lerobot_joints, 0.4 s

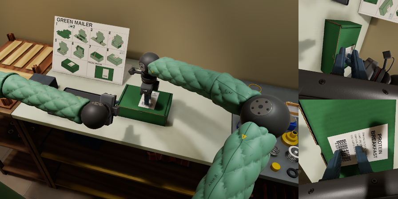R joints 121 23 -121 92 -62 73 -35, 816 -31 94, 0 0 -100, 100 4 0, 30. L joints 103 40 -89 135 48 -96 5, 672 67 167, 82 3 -58, 57 3 82, 13. Torso joints 460. Base. Camera 44 -240 896, 68 18 -71, 29 -96 4
{"right_j1.pos": 120.9, "right_j2.pos": 22.8, "right_j3.pos": -120.7, "right_j4.pos": 92.4, "right_j5.pos": -61.6, "right_j6.pos": 72.8, "right_j7.pos": -34.7, "right_grip.pos": 27, "left_j1.pos": 102.8, "left_j2.pos": 39.8, "left_j3.pos": -89.2, "left_j4.pos": 134.7, "left_j5.pos": 48.2, "left_j6.pos": -95.6, "left_j7.pos": 4.7, "left_grip.pos": 12, "t1.pos": 460.1, "forward.pos": 0.0, "left.pos": 0.0, "turn_left.pos": 0.0}

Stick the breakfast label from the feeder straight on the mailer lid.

{"right_j1.pos": 120.1, "right_j2.pos": 22.9, "right_j3.pos": -120.9, "right_j4.pos": 92.9, "right_j5.pos": -62.3, "right_j6.pos": 72.1, "right_j7.pos": -34.3, "right_grip.pos": 27, "left_j1.pos": 102.9, "left_j2.pos": 39.9, "left_j3.pos": -89.1, "left_j4.pos": 134.8, "left_j5.pos": 48.3, "left_j6.pos": -95.7, "left_j7.pos": 4.8, "left_grip.pos": 12, "t1.pos": 460.1, "forward.pos": 0.0, "left.pos": 0.0, "turn_left.pos": 0.0}
